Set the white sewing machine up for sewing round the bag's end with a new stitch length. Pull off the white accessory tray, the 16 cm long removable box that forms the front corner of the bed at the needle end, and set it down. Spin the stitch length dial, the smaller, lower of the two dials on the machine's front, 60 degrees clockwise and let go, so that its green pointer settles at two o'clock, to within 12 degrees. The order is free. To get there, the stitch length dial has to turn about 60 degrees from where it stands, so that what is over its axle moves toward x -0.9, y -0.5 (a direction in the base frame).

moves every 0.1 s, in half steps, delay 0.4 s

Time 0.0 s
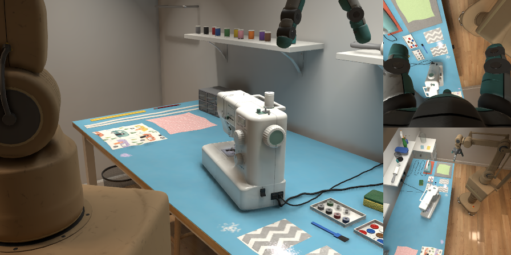C517 R549512418500600500402500521132t500420620i570540620m430540620e446442387

hold
R500504500
R500512500e500512500
R500524500e500526500
R500536500e500538500
R500546500e500542500
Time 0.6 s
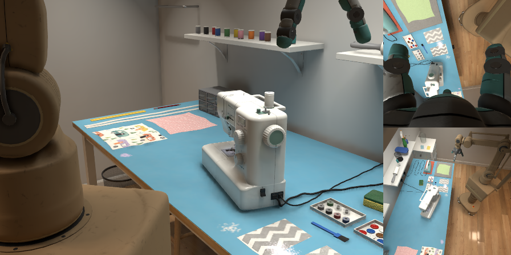C517 R549512418500600500402500521132t500420620i570540620m430540620e446442387

R500552500e502544500
R500548500e500544500
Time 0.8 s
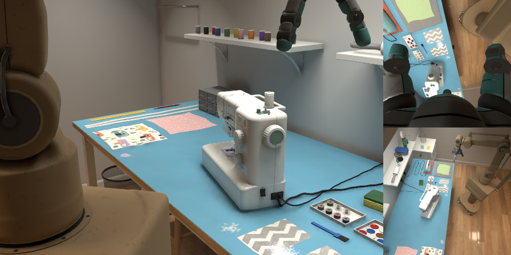C517 R549515418500600500402500521132t500420620i570540620m430540620e446444387

R500544500e500544500
R500542500e500544500
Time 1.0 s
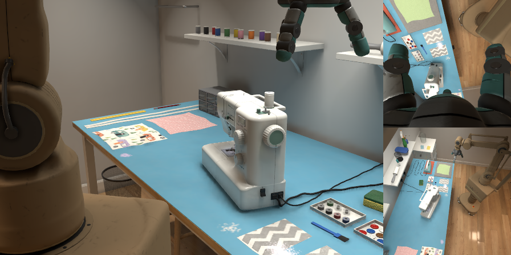C517 R549520418500600500402500521132t500420620i570540620m430540620e446449387

R500542500e500544500
R500542500e500544500
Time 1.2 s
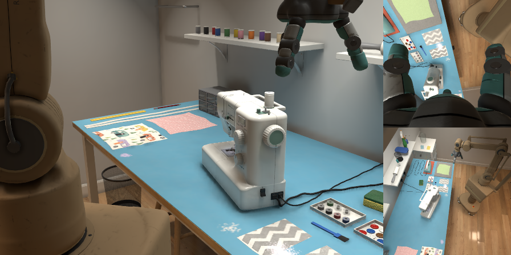C517 R549525418500600500402500521132t500420620i570540620m430540620e447453387

R498542500e498544500
R498542500e498544500
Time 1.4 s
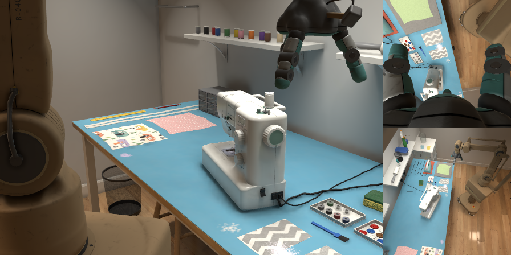C517 R549530418500600500402500521132t500420620i570540620m430540620e447458387

R500544500e500544500
R500544500e500544500
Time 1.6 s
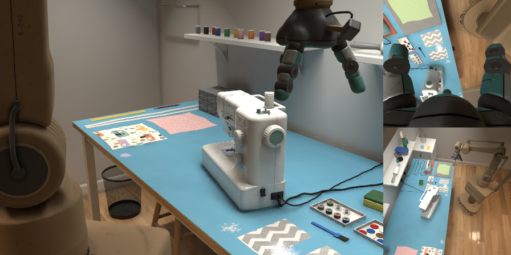C517 R549535418500600500402500521132t500420620i570540620m430540620e447463387

R500540500e500544500
R500540498e500544500
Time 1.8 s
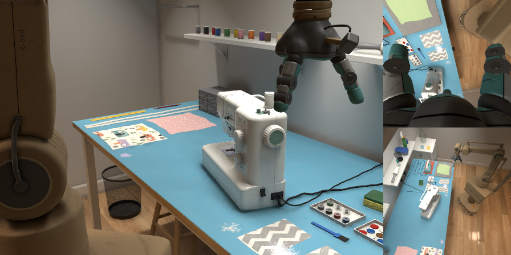C517 R549539418500600500402500521132t500420620i570540620m430540620e446467387

R500540498e500544500
R500536500e498544500
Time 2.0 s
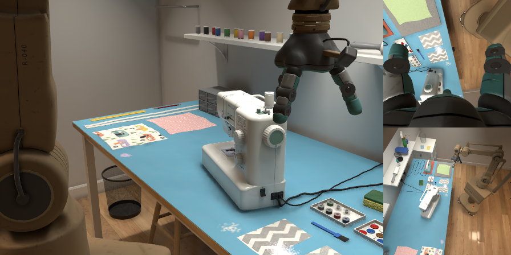C517 R549544418500600500402500521132t500420620i570540620m430540620e447472387

R500524500e498534500
Re500518500
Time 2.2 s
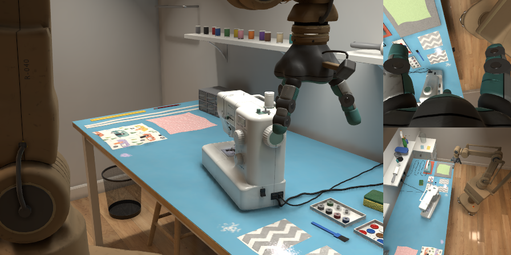C517 R549548418500600500402500521132t500420620i570540620m430540620e446477387

R500502500
hold
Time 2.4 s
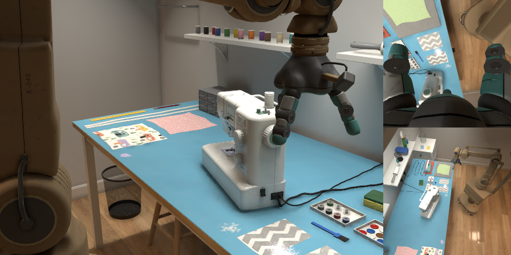C517 R549552418500600500402500521132t500420620i570540620m430540620e446481387

hold
hold
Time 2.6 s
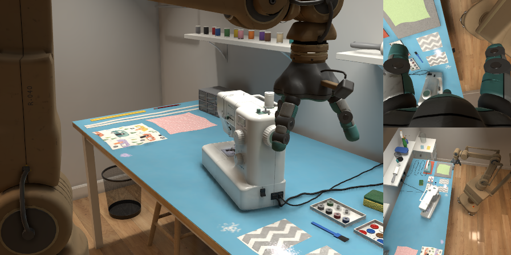C517 R549554418500600500402500521132t500420620i570540620m430540620e446484387

R496514524496502494500t500503500i497498500m503498500
R490528552492504486500t500507500i494497500m506497500
R482542580490506480500t500510500i492495500m508495500
R478548592490506476500t500511499i491495499m509495499
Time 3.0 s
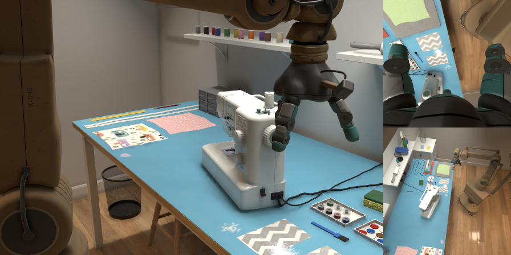C517 R549554418500600500402500521132t500420620i570540620m430540620e446484387

R474552598490504474500t500511499i491495499m509495499
R470554600492504474500t500511499i491495499m509495499
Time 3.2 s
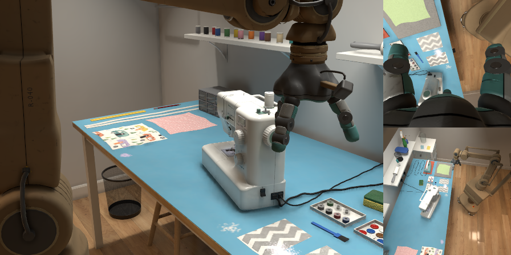C517 R549556421503600498402503522132t500421620i568539620m432539620e446484387

R466552598494504474500t500511500i491495500m509495500
R462552596496504472500t500512500i490494500m510494500
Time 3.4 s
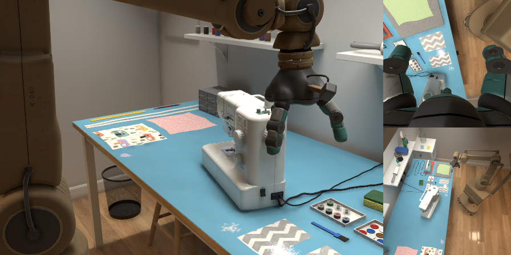C517 R547560430511599494404512524124t500427620i563536620m437536620e446484388

R458550596498502472500t500512500i489494500m511494500
R458548596500502472500t500512500i490494500m510494500
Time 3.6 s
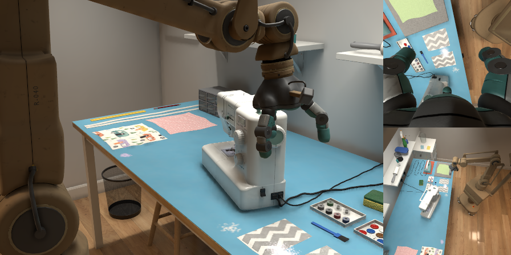C517 R544566440520597490406522524111t500434619i557533620m443533620e447484390

R456548596504502470500t500512500i490494500m510494500
R454546594506502470500t500502500i498499500m502499500
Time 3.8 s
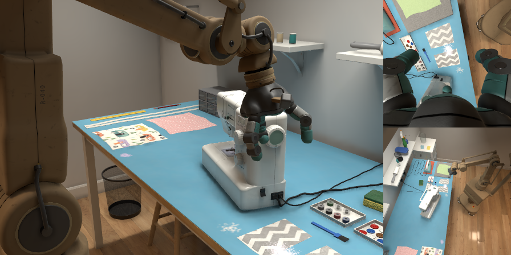C517 R540572451530595487409532525100t500440619i553530619m447530619e448484393

R452544594506500470500t500507499i490494498m510494498
R454544596508500468500t500501500i498499500m502499500
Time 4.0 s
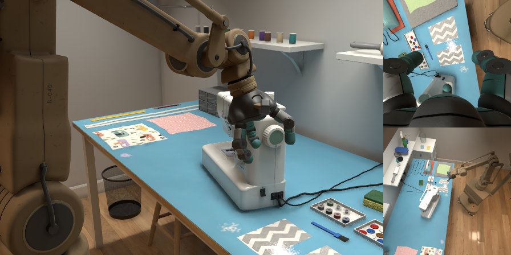C517 R536577461539591486413542526086t500447619i547527620m453527620e450485398

R454542598510500468500t500504500i496498500m504498500
R456540598512500468500t500504499i495497499m505497499
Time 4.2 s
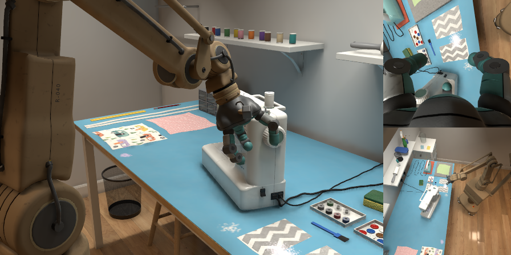C517 R531582471550586487419551527074t500454619i542524620m458524620e452486404

R458540598514500470500t500511497i486492495m514492495
R460542600514500470500t500500501i499500500m501500500
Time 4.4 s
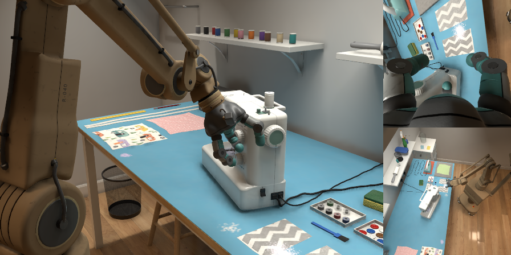C517 R526587481559580488425560529069t500455619i539523619m461523619e453489412

R466544600514500470500t500498501
R472544598516498470500
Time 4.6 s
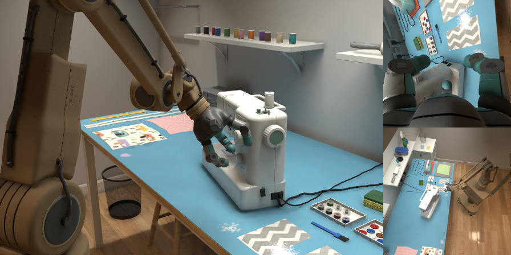C517 R522591492568572491433567531066t500457619i538522619m462522619e453492422

R480538580514498476500
R488528556508500482500
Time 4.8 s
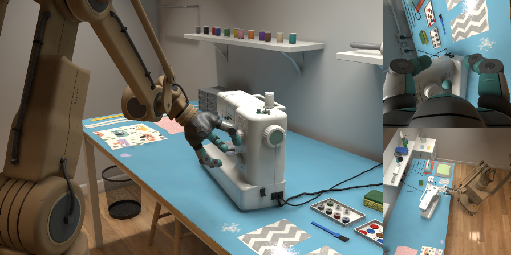C517 R517595502576564494441573535053t500462618i532518617m468518617e453498432

R496516528504500490500
R498506510
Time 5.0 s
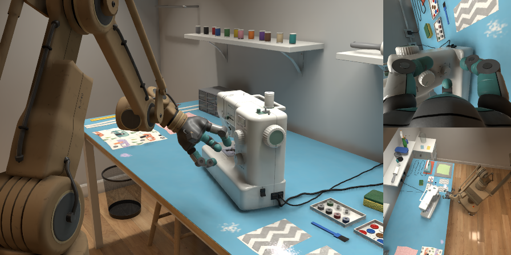C517 R514600513583555497450577539059t500459619i534520619m466520619e452505443

hold
hold
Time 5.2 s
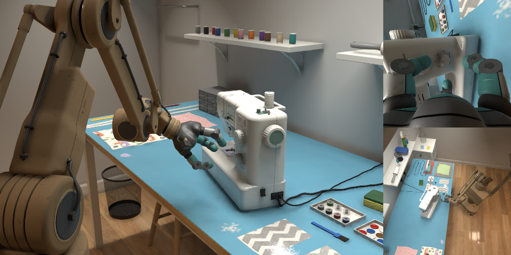C517 R512604521588548500456579542062t500458619i536521619m464521619e451511449

hold
hold
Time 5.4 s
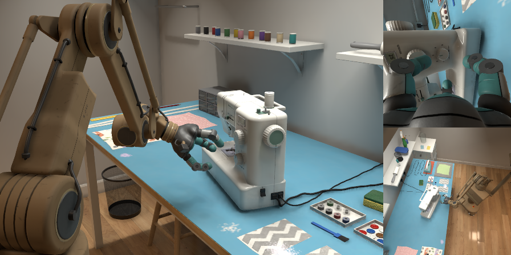C517 R512605524589545500459580543063t500458619i536521619m464521619e451512450

R502498498
hold
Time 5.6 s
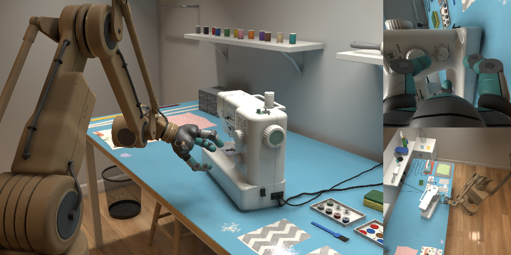C517 R512605524589546501459580543063t500458619i536521619m464521619e451512450

R502498500
hold
hold
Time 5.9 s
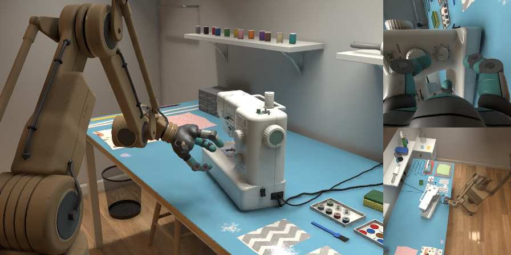C517 R512605524589546501458580543063t500458619i536521619m464521619e451512450

hold
R522510500t500503500i498499500m502499500
R544522504t500504500i496498500m504498500
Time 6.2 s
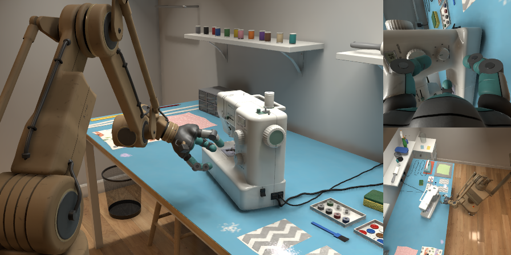C517 R512605524589546501458580543063t500458619i536521619m464521619e451512450

R554530504t500504500
R552528502t500504500i496498500m504498500
R544522500t500502500i498499500m502499500
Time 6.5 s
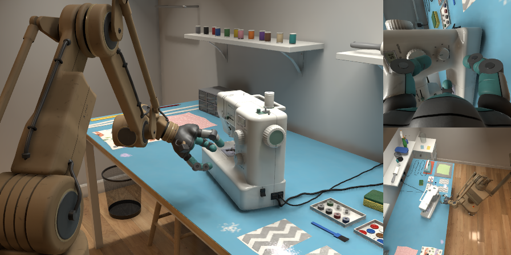C517 R512605524589546501458580543063t500458619i536521619m464521619e452513451

R536516498t500504499i495497499m505497499
R524512500t500501500i500500501m500500501
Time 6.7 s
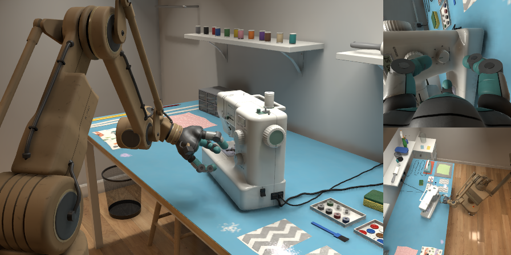C517 R518608524589546501458580543059t500461619i535520619m465520619e455515452

R516508500t500501500i499499500m501499500
R508504500t500507498i492495497m508495497
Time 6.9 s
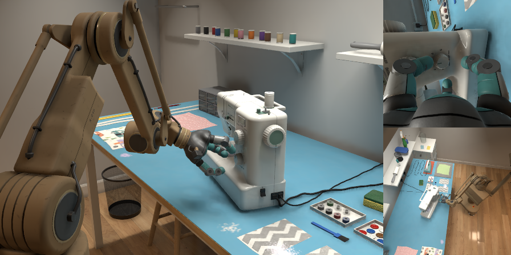C517 R523611524589546501459580543054t500463619i533519619m467519619e458518454

Rt500511496i486492493m514492493
hold
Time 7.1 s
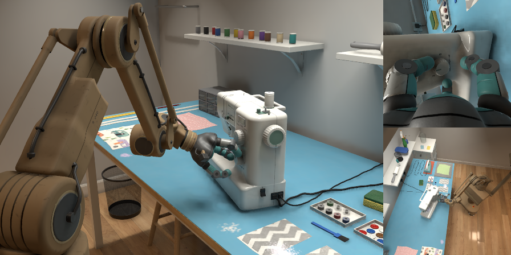C517 R527613524589546501458580543051t500464619i531518619m469518619e459519454

R500500500t500495502i505503502m495503502
Rt500494503i506504505m494503504
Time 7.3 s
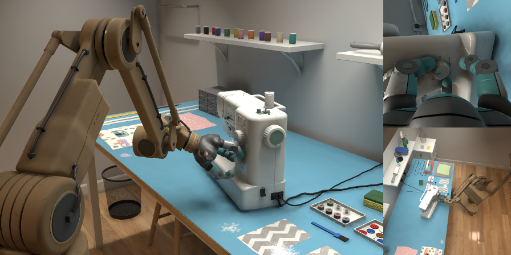C517 R528613524589545501459580543050t500465619i531518619m469518619e460519454

R500500500i504502505m494503503
Rt500496502i497498503
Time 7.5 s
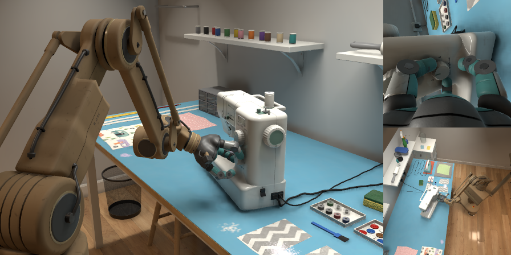C517 R528613524589545501459580543035t500470617i524514616m476514616e460519454

Rt500497501i494497500m499500500
Rt500504499i494497496m507496497
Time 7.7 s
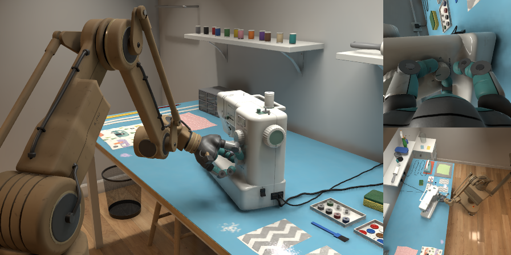C517 R528613524589545501459580543036t500470617i523513616m475514617e460519454

Rt500509496i489493491m515492492
Rt500514493i485491487m519489488
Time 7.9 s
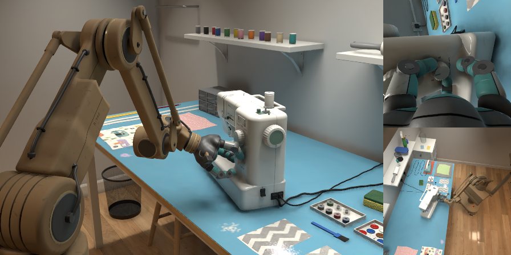C517 R528614524589545501459580543042t500468618i526515619m472516619e460519454

Rt500512494i488493490
Rt500512494i492496494m515491490
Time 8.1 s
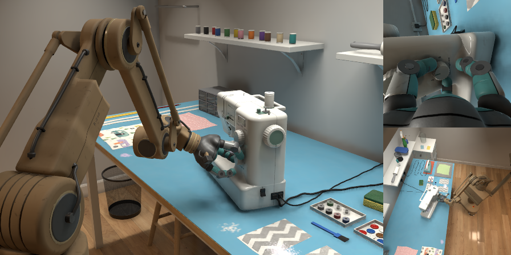C517 R528614524589546501459580543040t500468618i523513620m472516619e460519454

Ri498499499
Rt500512494i500500502
